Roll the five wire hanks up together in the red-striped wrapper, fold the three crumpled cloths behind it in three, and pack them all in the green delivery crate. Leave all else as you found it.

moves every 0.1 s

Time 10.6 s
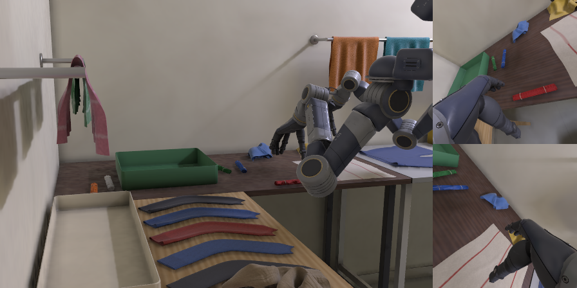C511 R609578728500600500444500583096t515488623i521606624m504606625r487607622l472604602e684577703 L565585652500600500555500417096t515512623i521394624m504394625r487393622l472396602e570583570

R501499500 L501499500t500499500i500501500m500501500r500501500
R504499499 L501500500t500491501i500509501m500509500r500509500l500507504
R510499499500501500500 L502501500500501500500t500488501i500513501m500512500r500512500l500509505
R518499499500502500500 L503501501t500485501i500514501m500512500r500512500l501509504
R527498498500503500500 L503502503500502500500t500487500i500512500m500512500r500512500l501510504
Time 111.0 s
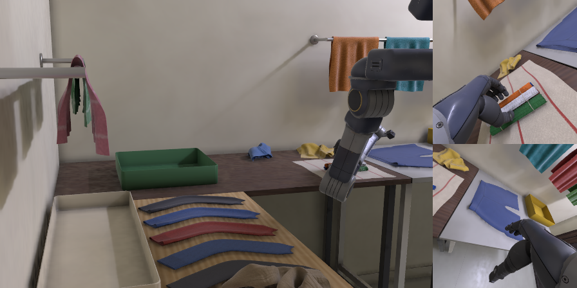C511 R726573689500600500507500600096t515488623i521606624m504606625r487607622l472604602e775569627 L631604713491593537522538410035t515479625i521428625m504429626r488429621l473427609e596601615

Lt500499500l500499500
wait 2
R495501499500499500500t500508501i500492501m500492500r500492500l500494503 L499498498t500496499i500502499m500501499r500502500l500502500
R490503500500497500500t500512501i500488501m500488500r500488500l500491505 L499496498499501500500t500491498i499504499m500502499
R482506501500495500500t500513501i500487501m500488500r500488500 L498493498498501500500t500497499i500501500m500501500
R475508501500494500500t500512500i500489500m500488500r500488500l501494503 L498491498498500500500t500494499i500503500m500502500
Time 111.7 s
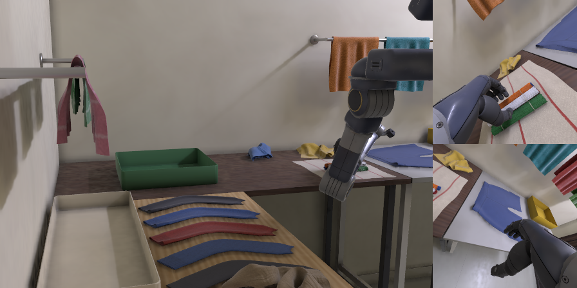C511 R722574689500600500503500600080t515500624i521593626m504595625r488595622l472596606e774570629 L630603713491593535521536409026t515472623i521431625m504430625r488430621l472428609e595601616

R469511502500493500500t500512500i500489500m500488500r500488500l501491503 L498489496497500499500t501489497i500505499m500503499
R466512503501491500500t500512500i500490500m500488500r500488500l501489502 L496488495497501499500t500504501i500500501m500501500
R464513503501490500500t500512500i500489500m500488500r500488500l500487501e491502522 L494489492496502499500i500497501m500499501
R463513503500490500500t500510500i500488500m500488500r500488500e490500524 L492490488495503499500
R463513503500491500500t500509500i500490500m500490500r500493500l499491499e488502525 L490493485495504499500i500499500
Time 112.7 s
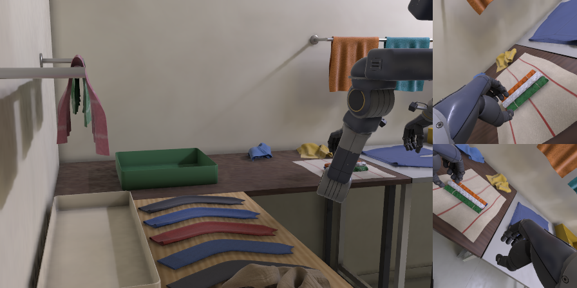C511 R684589693501600500469500595028t515525624i521567625m504569625r488570622l472572609e761573654 L622597699497598520511521403030t515475624i521431626m504431626r488430621l472428609e593602612

R465514503500491501500t500499500i500502500m500501500 L485500479494505499500
R467514503500491500500m500501501 L486501480494505500500
R472513501501493500500t500498501 L488502481495505500500
R477513500501495500500 L489504483495504499500
R484513500500496500500 L491507485494503499500
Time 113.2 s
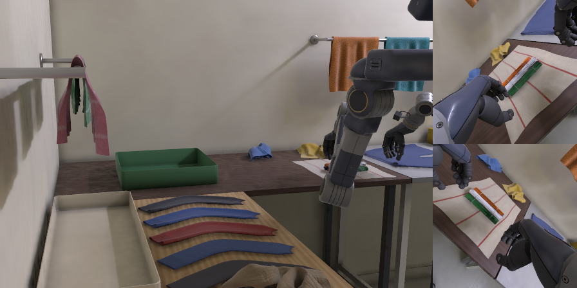C511 R667597695501600500455500590030t515524624i521569625m504569626r488570622l472572609e751575662 L615598688500599511502511401030t515475624i521431626m504431626r488430621l472428609e593604605

R488513500500497501500 L494509488494502500500
R490514500500498501500 L497511492495501500500
R491513499500498500500 L498512494496501500500
R492512499500498500500e498501500 L499511495497500500500
R494510499 L499509497497500500500
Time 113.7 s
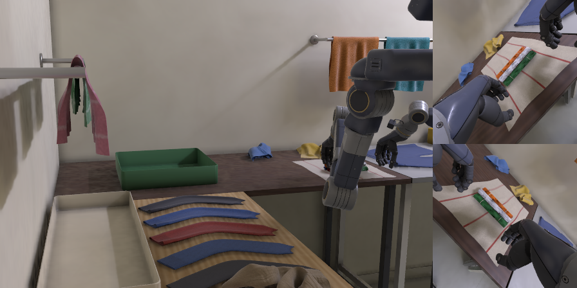C511 R661604695500600500451500587030t515524625i521569625m504569626r488570622l472572609e749578662 L613604684500600502500502400030t515475624i521431626m504431626r488430621l472428609e595605601

R496506499501499500500 L500506498
R497504499 L500504498499500500500
hold
hold
hold
R500501499 L500500500
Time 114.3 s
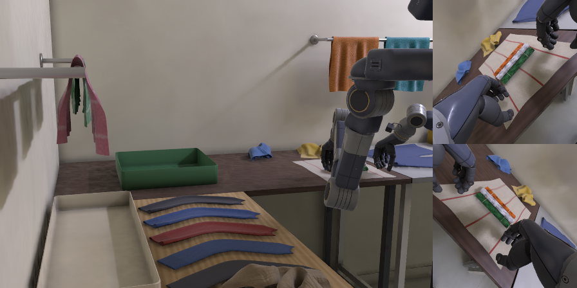C511 R660606695500600500451500587030t515524625i521569625m504569626r488570622l472572609e748578662 L613606683500600500499500400030t515475624i521431626m504431626r488430621l472428609e595605600

R500502499 L500502500
R500504500 L500504500
R500505500 L500506500
R500507499 L500507500
R500508499 L500508500
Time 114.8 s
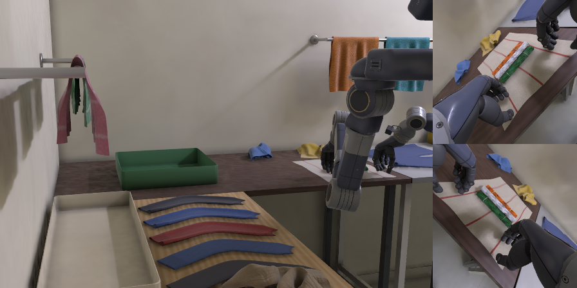C511 R660609695500600500451500587030t515524625i521569625m504569626r488570622l472572609e748579661 L613609684500600500499500400030t515475624i521431626m504431626r488430621l472428609e597606599

R499508500 L500508501
R499507500 L499507501
R500505499 L499504500
R500502499 L500503499
L500502499
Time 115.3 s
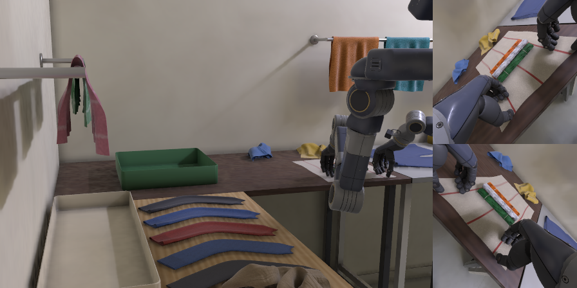C511 R660612695500600500451500587030t515524625i521569625m504569626r488570622l472572609e748580659 L613612685500600500499500400030t515475624i521431625m504431625r488430621l472428609e598606597

hold
hold
R500501500t500505500i500496500m500494500r500495500l500495500 L500502500t500495500i500505500m500505500r500505500l500505500
R499501501
Rt500506500i500496500m500494500r500495500l500495500 L500502500t500495500i500505500m500505500r500505500l500505500
Rt500505500i500496500m500494500r500495500l500495500 L500502500t500496500i500506500m500505500r500505500l500505500
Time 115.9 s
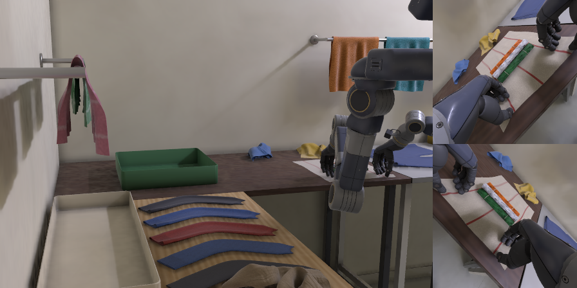C511 R660612696500600500451500587021t515528625i521565625m504564626r488565622l472567609e748580659 L613612685500600501500501400021t515471624i521434626m504435625r488435621l472433609e598606597

R500501500t500505500i500496500m500494500r500495500l500495500 L500502500t500496500i500506500m500505500r500505500l500505500
R499502501t500505499i500495500m500494499r500495500l500494500 L500502500t500496500i500507500m500505500r500505500l500505500
Rt500506499i500495500m500494499r500494500l500494500 L500502500t500496500i500508499m500506500r500505500l500506500
R500501500t500505500i500495500m500494500r500494500l500494500 L500502500t500496500i500508499m500506500r500505500l500506500
R500501500i500495500m500495500r500494500l500494500 L500502500t500495500i499508499m500506500r500505500l500506500
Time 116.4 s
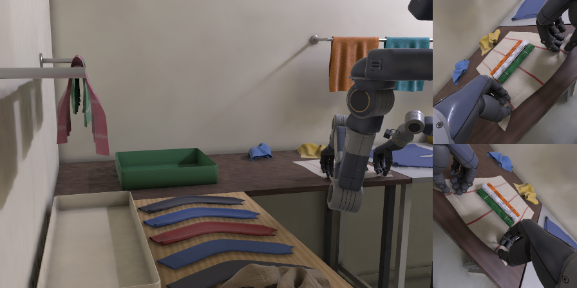C511 R659612696500600501450500587006t515536624i521559626m504556625r488557622l472558609e748580660 L613612686500600501500501400007t515465624i522442626m504444626r487443622l472442609e597606598

R500501500t500503500i500494500m500495500r500494500l501494500 L500502500t500495500i499507500m500506500r500505500l500506500
Rt500505500i500494500m500494500r500494500l501494500 Lt500495500i500508499m500506500r500505500l501506500e496500501
Rt500505500i500493499m500494500r500494500l500495500 Lt500495500i500509498m500506500r500505500l501506500
R500502499t500505500i500492498 Lt500494500r500505500
Rt500507499m500496499 Lt499494500r500504500
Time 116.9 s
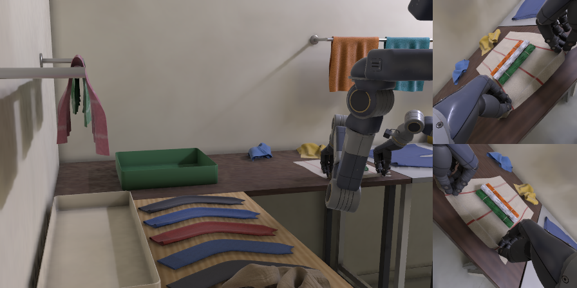C511 R659612697500600501450499587000t515538625i522553626m504550627r487548622l472550610e748580660 L613612686500600501500501400000t516460625i521451625m504452626r487451622l473451610e596606598

Rt501511497i499493498m500496498 Lt499493499
Rt502524490i498487494m501492495 Lt501486494i499507497m500505497
Rt504536482i497480491m501488494 Lt503471487i498516492m501508495
Rt505538480i497478490m501487493 Lt505462480i497521489m501510493
Lm501509494
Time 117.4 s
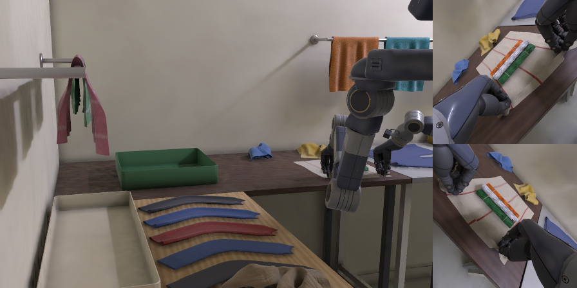C511 R659612697500600501450499587000t515541625i522552626m503548626r487547622l472549610e747580660 L613612686500600500500500400000t514455624i520449626m505453625r487453622l473451610e596606598

hold
hold
Lt504466482
hold
Lm498509495
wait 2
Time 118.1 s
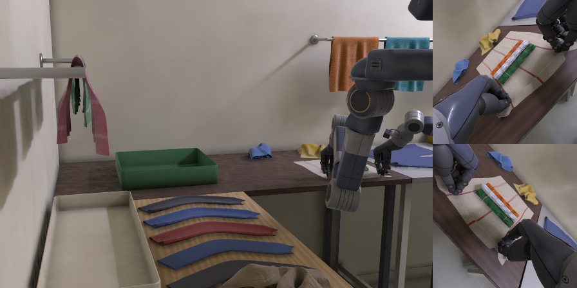C511 R659612697500600501451499587000t516541625i522552626m507549626r487547622l472549610e748580660 L612612686500600500500500400000t514452624i522449626m504453625r487453622l473451610e596606598

hold
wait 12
R500501499
R500500499499500500500 L500500499
R500498500 L500498499499500500500
R500496500499500500500 L500496500
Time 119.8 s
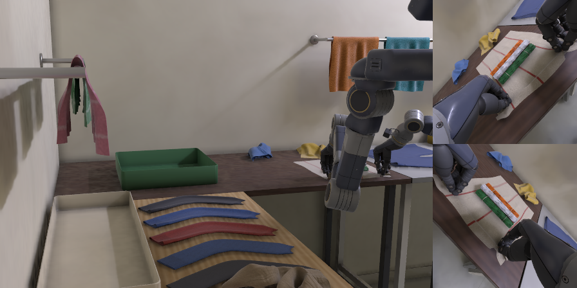C511 R659612697500600500450500587000t516541625i522552626m507549626r487547622l472549610e747580660 L612612686500600499500499400000t513451624i522449626m503454625r487453622l473451610e596606599

R499493500 L500493501499500500500
R499492500499500499500 L500491501
R499491501 L500491500499500500500
R499491501 L500492501499500500500
R500493501499500500500 L500493501499500500500
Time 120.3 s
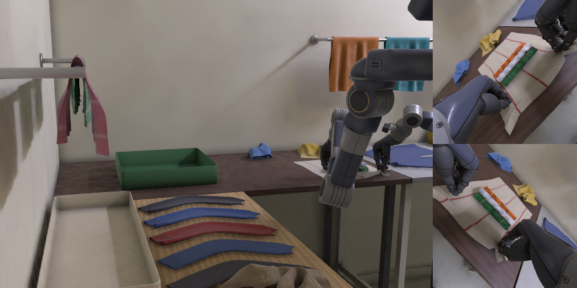C511 R659607698501600498450502587000t516541625i522552626m507549626r487547622l472549610e746578663 L612607687500600498500498400000t513451624i522449626m503454625r487453622l473451610e592604604

R500495500 L500494500499500500500t502505501i499501500m501496501r500496500l500496500
R500496500 L500496500
R500497500500500499500e500495505 L500497500m501497500
R500498500
Lt501497499i499504498m500499500
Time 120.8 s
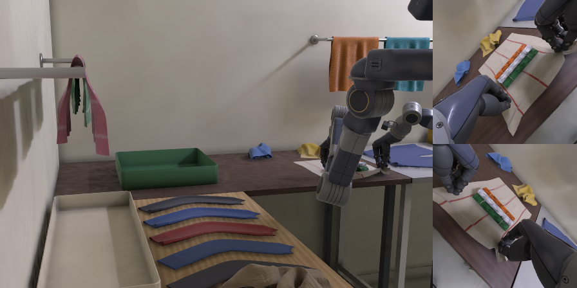C511 R659606698502600497450503587000t516541625i522552626m508549626r487547622l472549610e746576665 L612606687500600497500497400000t515456624i521448626m504452625r487449622l473448610e591603607

Lt500498499i500503499
Lt500500499i500502499m499498501
Li500501500
hold
hold
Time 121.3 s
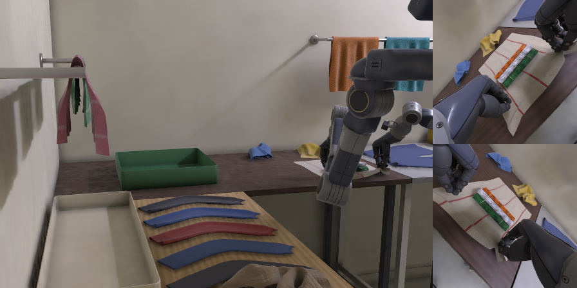C511 R659606698502600497451503587000t516541625i522552626m508549626r487547622l472549610e746576665 L612606687500600497500497400000t514458624i521449626m503450625r487449622l473448610e591603606

Lt501497499
hold
Li500501499m501501499
hold
hold
hold
Lt501497499
hold
Li501499500
hold
Lt501497499i501498500
Li500498500
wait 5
Lt500498498
Li501498500
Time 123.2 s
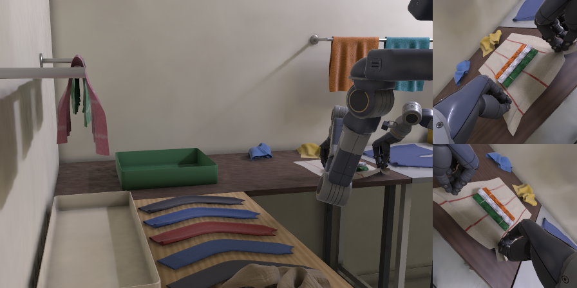C511 R659606698502600497451503587000t516541625i522552626m508549626r487547622l472549610e746577665 L612606687500600497500497400000t513459624i522451625m504450625r487449622l473448610e591603606

Lt500497498
Lt500499499i502494501m500499500r500498500l499498500
L500500498t500507501i502489502m500491501r500491500l500494500
L501501498501499500500t500517501i501480502m500486501r500487500l499486500
L502502497502499500500t500519501i500480501m500484501r500484500l500483500
L503502496503499500500t501512500i499490498m500488500
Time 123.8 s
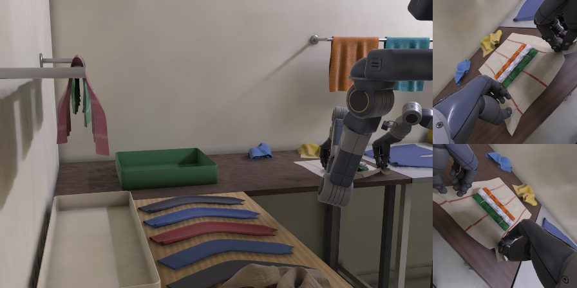C511 R659606698502600497451503587000t516541625i522552626m508549626r487547622l472549610e746577665 L613607687500600498501498400022t513473624i523435627m504437626r487436622l472434610e592604605

L502502496503498500500i499494498
L502503496503498500500i499497499r500498500
L502503496502498501500i499498500r500499500l500499500
L502502497502498500500t500499501
L502501498
